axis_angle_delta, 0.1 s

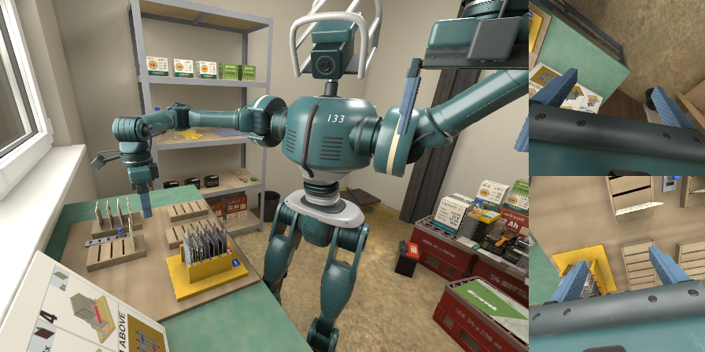R 476 -311 1025, -3 1 -100, -39 -92 0, 90. L 372 309 1306, 0 0 -100, 0 100 0, 110. Base. Camera 755 288 1350, -76 -54 -36, -59 80 5

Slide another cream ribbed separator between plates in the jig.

right position: 1.6 -5.0 -1.7; rotation: -0.97 -0.24 -0.02 0.2
left position: 0.0 0.0 0.0
base: 0.0 0.0 0.0
